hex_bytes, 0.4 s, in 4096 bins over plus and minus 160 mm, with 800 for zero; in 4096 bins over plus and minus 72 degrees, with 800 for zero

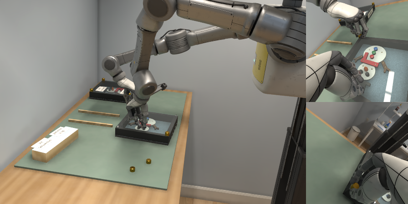R -63 569 1446, 1 100 1, 99 0 -16, 9, tips 16 38 134, 27 62 135, 6 64 135, -11 43 68. L -8 565 1237, 25 97 1, 60 -15 -79, 5, tips 17 -40 135, 26 -61 135, 7 -60 136, -11 -43 71. Base. Camera 635, 2 35 94, 100 -6 0

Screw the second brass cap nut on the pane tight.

8138068068067FBD4DFFF80080080080380F8018017EA7F68008087C68078007FF800800800DC48008008008008008007FD7FB7F18008008008017FE7FF
